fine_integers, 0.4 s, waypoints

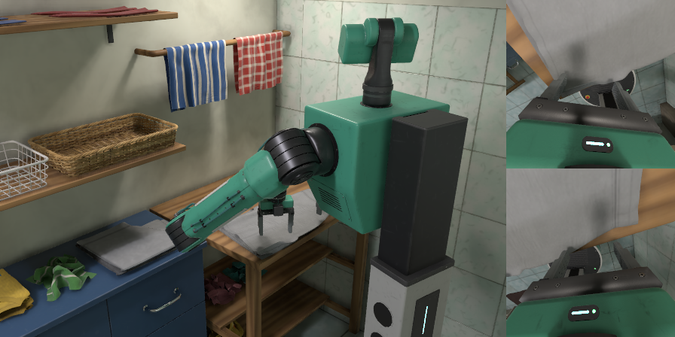R 440 -202 52, 1 1 -100, 11 -99 -1, 87. L 390 74 62, 0 0 -100, -38 -92 0, 90. Base. Camera -819 909 894, 79 -49 -38, -53 -85 0
44040,-20176,5165,-31298,-1740,-98,8716,38969,7425,6234,30802,-6085,55,8995,0,0,0

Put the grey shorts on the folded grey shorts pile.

43692,-17911,5565,-31305,-1606,-65,8716,42259,6854,6607,28915,-12240,-16,8341,7,-1,-1
